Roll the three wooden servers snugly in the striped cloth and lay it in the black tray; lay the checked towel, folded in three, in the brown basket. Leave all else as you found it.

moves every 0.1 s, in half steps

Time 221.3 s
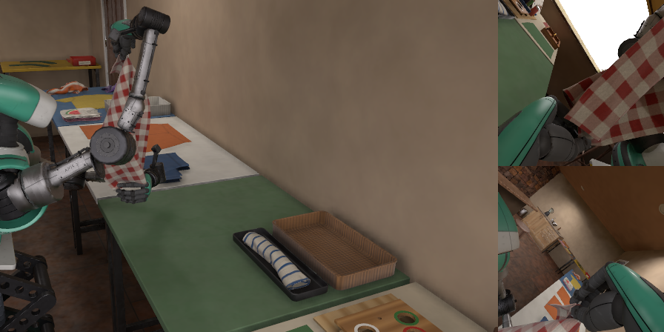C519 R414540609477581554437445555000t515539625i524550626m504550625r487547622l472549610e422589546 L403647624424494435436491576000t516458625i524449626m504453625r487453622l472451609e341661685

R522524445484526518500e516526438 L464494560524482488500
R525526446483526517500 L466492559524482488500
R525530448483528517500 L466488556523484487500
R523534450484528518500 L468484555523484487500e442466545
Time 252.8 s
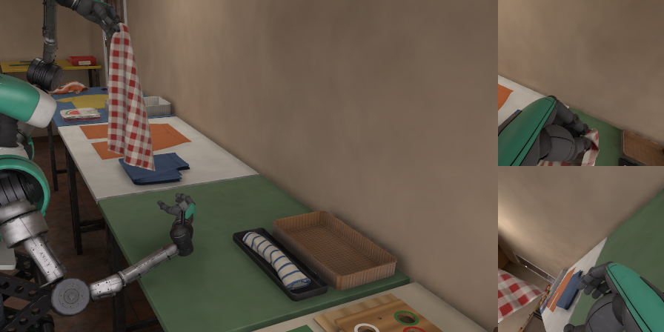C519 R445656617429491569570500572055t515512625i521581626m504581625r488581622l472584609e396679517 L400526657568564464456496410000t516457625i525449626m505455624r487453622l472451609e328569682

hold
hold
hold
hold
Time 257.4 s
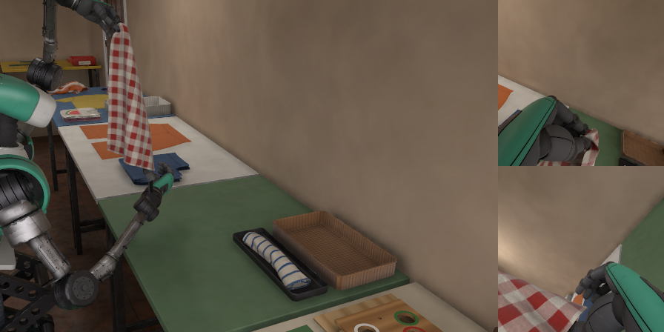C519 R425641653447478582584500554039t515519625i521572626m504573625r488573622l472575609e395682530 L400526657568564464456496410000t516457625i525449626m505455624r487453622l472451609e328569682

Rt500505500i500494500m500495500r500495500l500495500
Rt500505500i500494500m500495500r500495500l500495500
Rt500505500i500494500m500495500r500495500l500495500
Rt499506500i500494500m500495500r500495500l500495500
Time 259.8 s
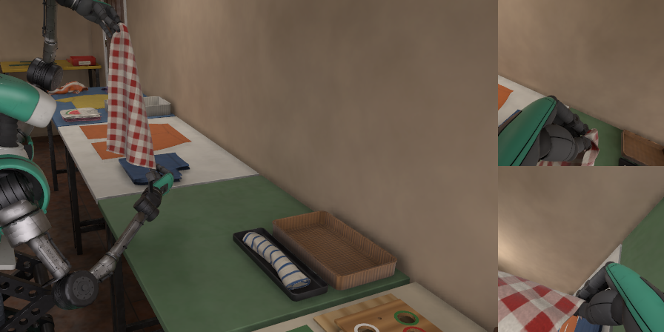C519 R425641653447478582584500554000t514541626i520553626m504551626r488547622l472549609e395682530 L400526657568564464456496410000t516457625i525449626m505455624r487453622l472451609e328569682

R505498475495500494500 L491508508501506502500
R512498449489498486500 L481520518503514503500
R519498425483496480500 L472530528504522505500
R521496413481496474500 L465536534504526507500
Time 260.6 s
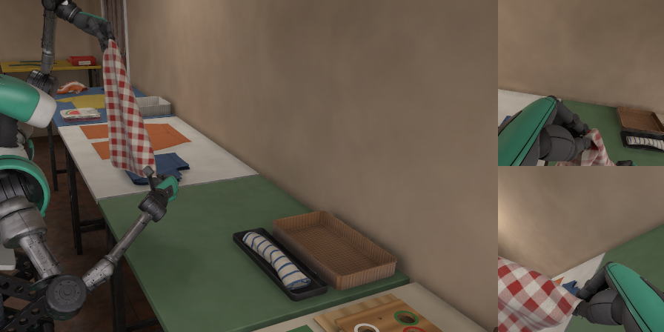C519 R432640622442515580580489560000t514542626i520553626m504551626r488547622l472549609e398671505 L388540667549570448430496428000t516457625i525449626m505454624r487453622l472451609e319581697

R514476410480494472500 L473556530505528506500
R514474413480496472500 L473562527504528507500
R511470416479496471500 L475566523504528507500
R508468418477494472500e496446451 L478568521504528507500
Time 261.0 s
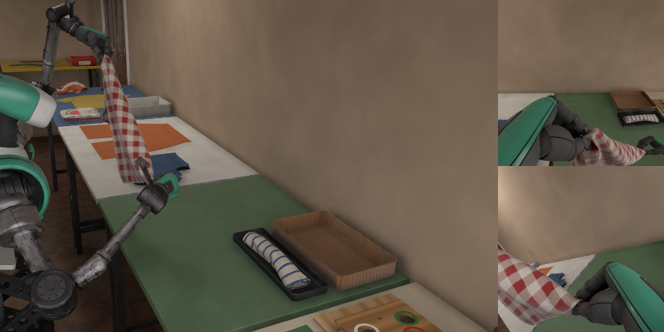C519 R435636606445535576576484563000t514542626i520553626m504551626r488547622l472549609e397661493 L383552672537573443419495441000t516457625i525449626m505454624r487453622l472451609e313593704

R505462421478494474500e496448457 L481572518505528506500
R503458422480494472500 L481574515504530507500
R500458428480494472500 L485578513504530507500
R500454430478494474500 L486580509504528507500
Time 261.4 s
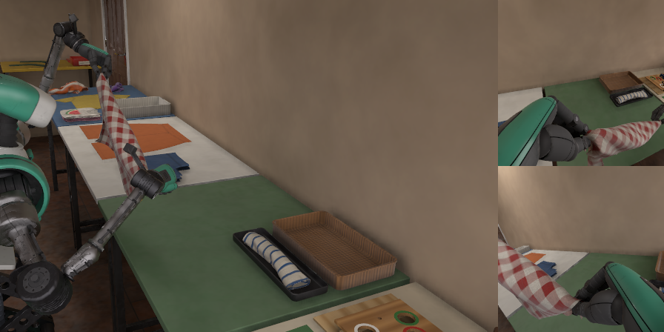C519 R435627588452559565569479569000t514542626i520553626m504551626r488547622l472549609e396651485 L379570675519577439408492461000t516457624i525449626m505454624r487453622l472451609e306604708

R495452434478496474500 L489584506505528506500e457540507
R493450438477496472500 L491584502505528506500
R489450442477494472500 L495586497504528507500
R488446445480494472500 L496590493504528507500
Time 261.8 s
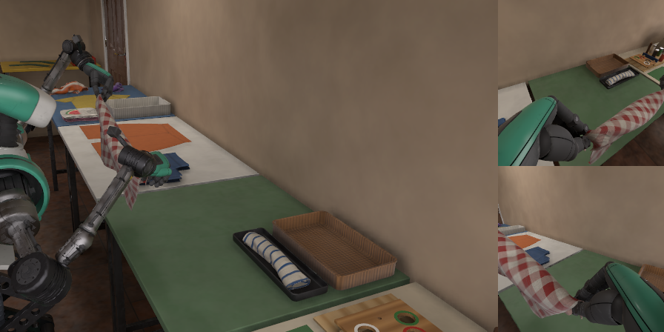C519 R434618575464577553562478575000t514542626i520553626m504551626r488547622l472549609e397643482 L377588675503579439403488480000t516456624i525449626m505454625r487453622l472451609e298612709

R488448450480494472500 L500590490504528507500
R486450455480496475500 L500584490504526505500
R488460463483496480500 L500568490503520503500
R491470474489498486500 L499548493503514503500
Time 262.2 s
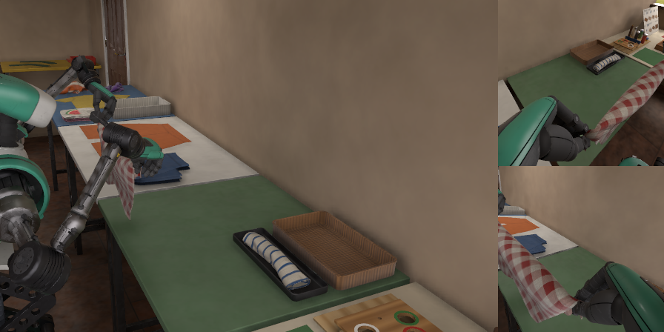C519 R432609566476588542557478579000t514542626i520553626m504551626r488547622l472549609e397635480 L376605673490580441401485496000t516457624i525448626m505453625r487453622l472451609e293617709

R495484488494498492500 L500524497501508502500
R499494496
L500500500
hold
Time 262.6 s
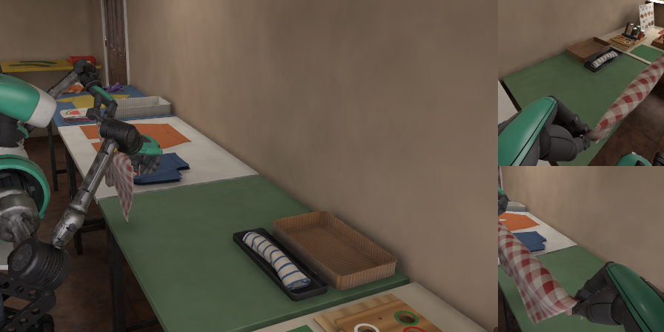C519 R432607565478589540556478580000t514542626i520553626m504551626r488547622l472549609e397633479 L376607673489581442401485498000t515457624i525448626m505453625r487453622l472451609e292618709

hold
hold
hold
hold
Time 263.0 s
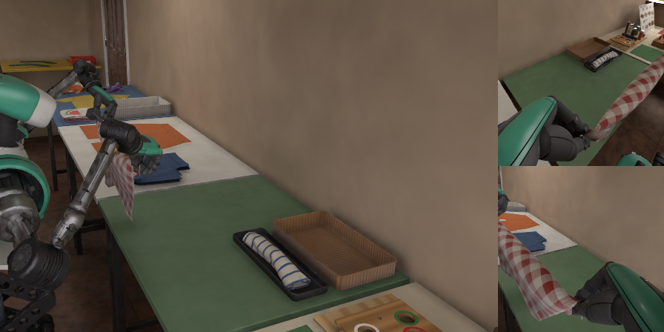C519 R432607565478589540556478580000t514542626i520553626m504551626r488547622l472549609e397633479 L376607673489581442401485498000t515457624i525448626m505453625r487453622l472451609e292618709

hold
hold
hold
hold
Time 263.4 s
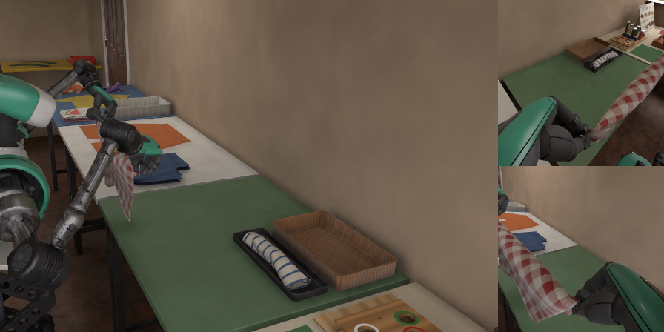C519 R432608565478589540556478580000t514542626i520553626m504551626r488547622l472549609e397633479 L376607673489581442401485498000t515457624i525448626m505453625r487453622l472451609e292618709

hold
hold
hold
hold
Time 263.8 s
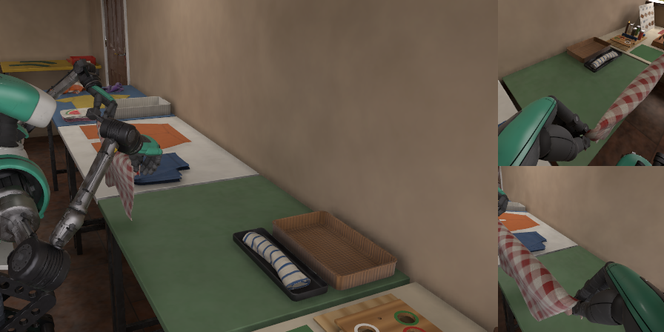C519 R432608565478589540556478580000t514542626i520553626m504551626r488547622l472549609e397633479 L376607673489581442401485498000t515457624i525448626m505453625r487453622l472451609e292618709

hold
hold
hold
R486512493498494510500 L485510491497506497500
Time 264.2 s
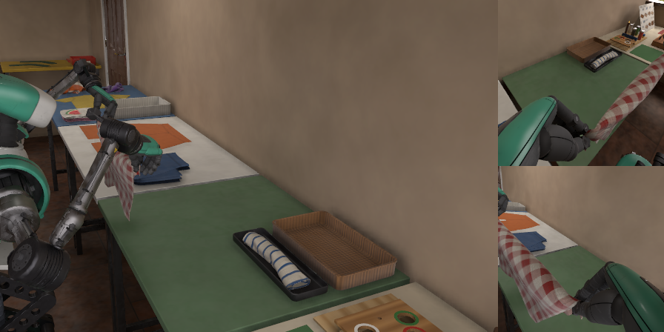C519 R432608565477589540556479580000t514542626i520553626m504551626r488547622l472549609e397633479 L376607673489581442401485499000t515457624i525448626m505453625r487453622l472451609e292618709

R474524485498486520500 L470522486494512492500
R466530481498480525500 L460530483490516490500
R462534479497480528500 L458534480490518490500
R462540479496480529500 L459540479488518489500
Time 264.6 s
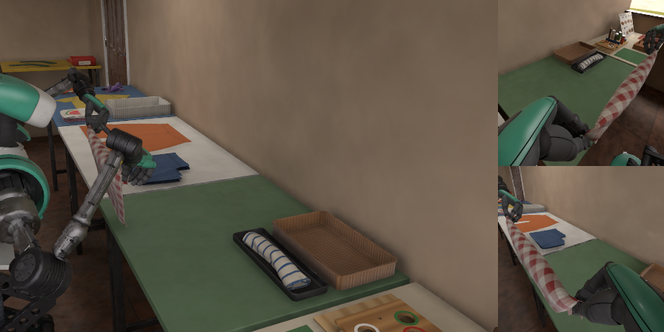C519 R424614561456583534548490587000t514542625i520553626m504551626r488547622l472549609e397640481 L368613669487578438401492511000t515457624i525448626m505453625r487453622l472451609e279617705

R464550481496478529500 L459548479488518489500
R465568482496480527500 L462566482490518490500
R470586486497484521500 L467584485492514494500
R481600490497490513500 L480598491495508497500
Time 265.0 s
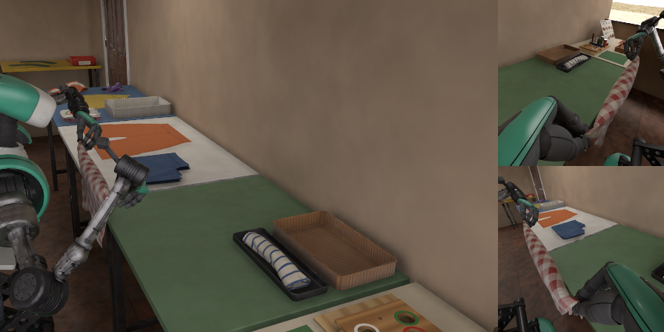C519 R416630557438574526537499593000t514543625i520554627m504551626r488547622l472549609e393653484 L361628665485574435402499522000t515457624i525448626m505453625r487453622l472451609e265614698

R495604497 L492602496
R514596507495506497500 L512596505504494499500
R531582519492514491500e469524500 L531584516513486500500
R544554526490522485500 L546556524520478499500
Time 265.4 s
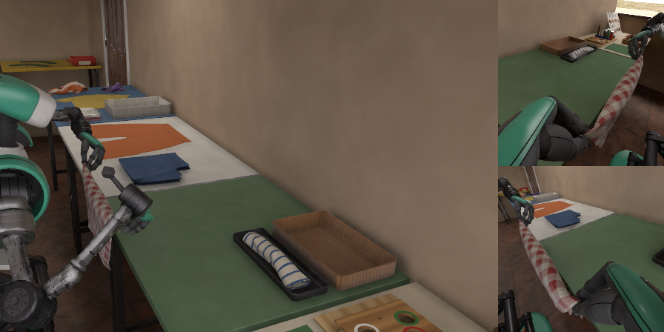C519 R419647559440576526541501591000t514543625i520554627m504551626r488547622l472549609e385664487 L363646666487576437402499518000t515457624i525448626m505453625r487453622l472451609e263612696

R553530529488526482500 L554530528523474499500
R558510530486528480500 L558510530524472498500
R559504531488530479500 L560504529524472498500
R562504534488530479500 L564504530523472499500
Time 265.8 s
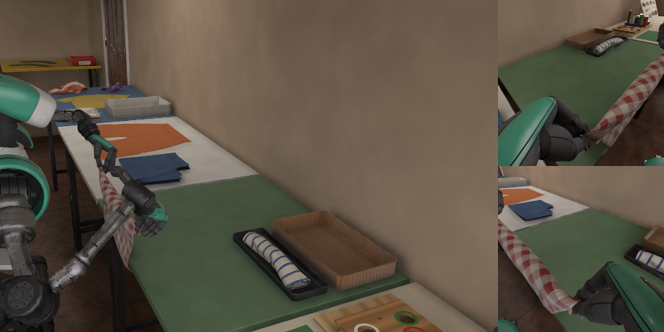C519 R433652566458586528560502580000t514543625i520554627m504551626r488547622l472549609e388660485 L377651674500587450400498497000t516457624i525448626m505453625r487453622l472451609e268614700

R565506538488530479500 L566508533523470499500
R574512543489528480500 L575514537523470497500
R581518548490526482500 L583520541523472497500
R585526549493524482500 L588526544519476498500
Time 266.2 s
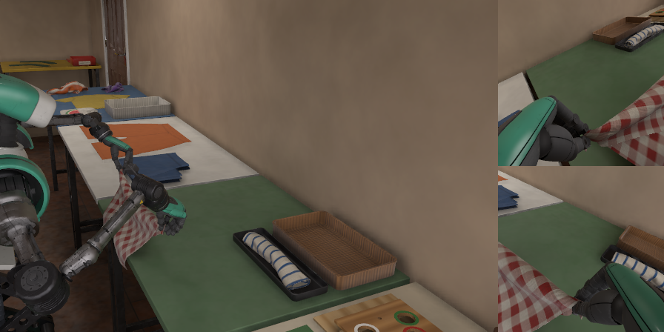C519 R448656574475593527573500568000t514543625i520554627m504551626r488547622l472549609e395650484 L393655682509593464402501478000t516457624i525448626m505453625r487453622l472451609e280622705

R588532550494522484500 L591532547516478497500e582542521
R588536550496520485500e547512547 L589536546515482496500
R588536550496518485500 L589536546515482496500
R588536550496518485500 L589540546516482497500
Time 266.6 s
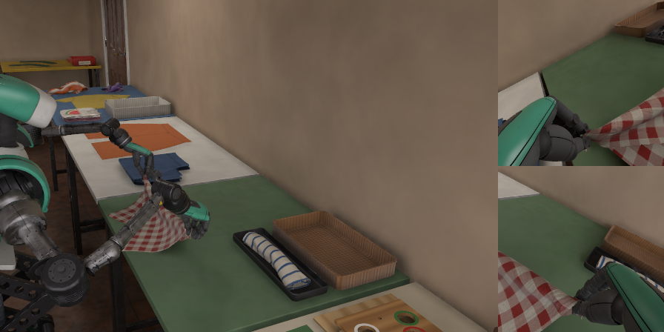C519 R467665584487596526581496558000t514542626i520554627m504551626r488547622l472549609e405651493 L412663692514596475406505466000t516457625i525448626m505453625r487453622l472451609e296630709

R588536550496518485500 L589538546516482497500
R585536549496518485500 L587536543515482496500
R579534546494516487500 L580534540512482495500
R563524536497512490500 L565526532510486497500
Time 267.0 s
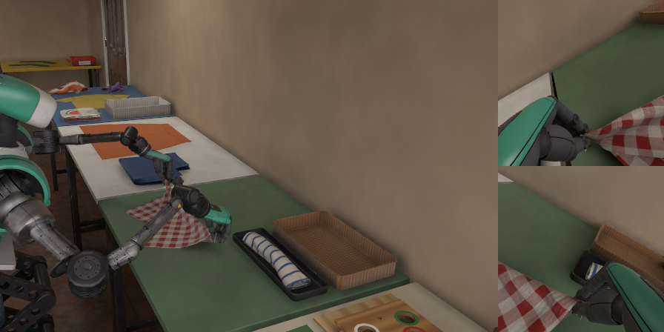C519 R484673593498597522587491549000t514542626i520554627m504550626r488547622l472549609e412656508 L429671701518597485410510457000t516457625i525448626m505454625r487453622l472451609e312637707

R546516524498510491500 L546516524509490498500
R525506511 L523506512
hold
L500498500
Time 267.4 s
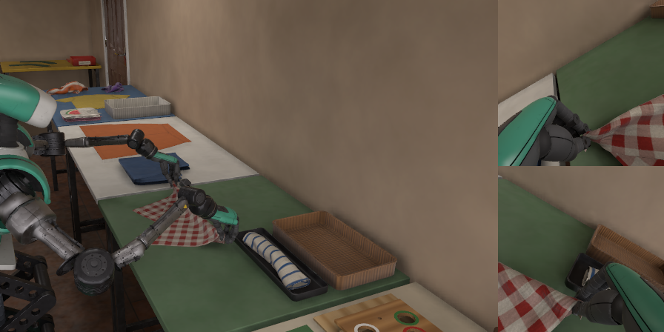C519 R489674595501598522588489546000t514542626i520554627m504550626r488547622l472549609e414657513 L433673703519598488412511454000t516457625i525448626m505454624r487453622l472451609e318639706

hold
hold
hold
R500498500500494500500 Lt502478490i495515494m500503498r500498500l500498500
R500498500500490500500 Lt500494496i496503498m499492500r500493500l499492501
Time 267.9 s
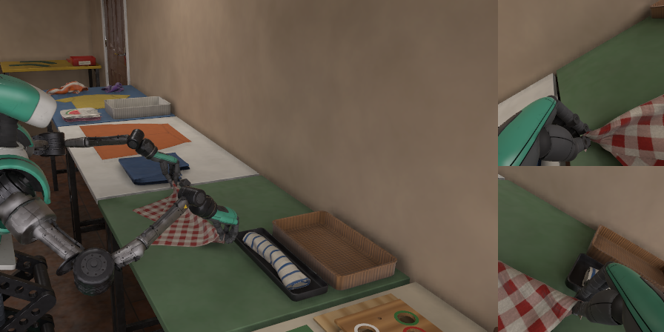C519 R489674595501598522587488549000t514542626i520554627m504550626r488547622l472549609e414657513 L433673703519598489412512454000t516457625i525448626m505453624r487452622l472450609e318639706

R502498499502486499500 Lt499514500i497485501m499482501r499483500l499481501
R500498500502486499500 L500496500t499521500i498482500m499477502r500481500l499479500e500492503
R500498500500486500500 L499476496t501522500i499480498m500483500r501487500l501485499
R500498500500486500500 L500454484500502500500t500512500i499489498m500490500r501491500
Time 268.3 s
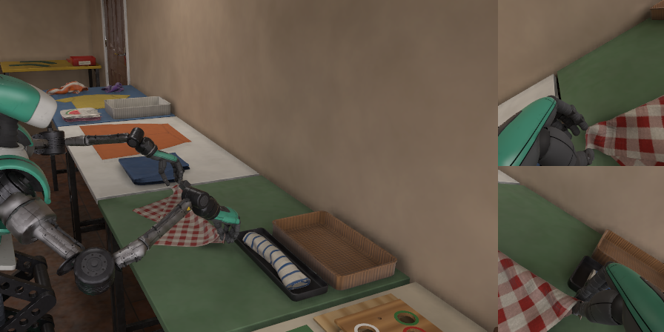C519 R489674595499598522581488557000t514542626i520554627m504551626r488547622l472549609e414657513 L433670702519598489412512454032t515477624i522430626m504431625r488433622l472428609e318638707

R500498500500484500500 L499456449503508503500t500503500i499496499m500497500r500494500l501497499
R500500500500484500500 L502472411505514503500l501498500
R502500499500486500500 L502488389507516505500i500501500
R500500500500486500500 L501494385505516506500
